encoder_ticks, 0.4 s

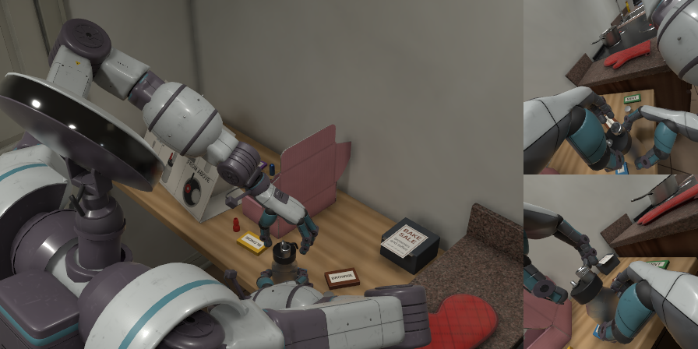R joints 80 15 -124 109 -12 -100 -162, 585 104 68, 73 57 -38, 61 -79 -1, 59, tips 22 17 153, 30 97 155, 6 96 154. L joints 124 44 -138 117 70 -19 26, 596 109 173, 0 1 -100, -55 84 1, 71, tips 22 -13 153, 34 -104 155, 9 -103 155. Torso joints 541. Base. Camera -280 -701 1299, 56 57 -60, 69 -72 -3
2954,2218,640,3283,1908,909,207,59,22,17,153,30,97,155,6,96,154,3454,2553,482,3375,2844,1831,2340,71,22,-13,153,34,-104,155,9,-103,155,541,0,0,2048

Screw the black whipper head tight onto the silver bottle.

2953,2218,640,3282,1907,909,209,45,25,51,146,29,74,151,7,84,152,3306,2620,669,3440,2547,1561,2763,71,22,-13,153,34,-104,155,9,-103,155,542,0,0,2048
